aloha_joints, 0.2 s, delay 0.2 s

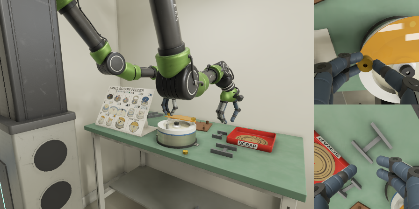R joints 0 13 86 -24 -67 -142, 610 -266 159, 0 -1 -100, -82 57 -1, 30, tips 0 -24 145, 12 24 147, -12 23 147. L joints -9 32 56 36 -91 85, 632 74 139, 2 6 -100, -24 -97 -6, 14, tips 0 16 146, 12 -14 146, -12 -16 146. Torso joints 826. Base. Camera -271 -496 409, 79 58 -20, 59 -81 -1
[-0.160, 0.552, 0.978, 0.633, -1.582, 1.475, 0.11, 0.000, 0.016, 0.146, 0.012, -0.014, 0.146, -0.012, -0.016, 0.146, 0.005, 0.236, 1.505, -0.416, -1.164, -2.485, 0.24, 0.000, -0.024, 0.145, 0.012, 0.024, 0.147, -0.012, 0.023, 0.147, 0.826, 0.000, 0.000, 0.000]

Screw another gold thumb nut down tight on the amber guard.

[-0.209, 0.798, 0.533, 0.299, -1.896, 0.507, 0.00, 0.000, 0.005, 0.142, 0.012, -0.006, 0.143, -0.012, -0.007, 0.143, 0.005, 0.238, 1.501, -0.416, -1.164, -2.484, 0.24, 0.000, -0.024, 0.145, 0.012, 0.024, 0.147, -0.012, 0.023, 0.147, 0.826, 0.000, 0.000, 0.000]
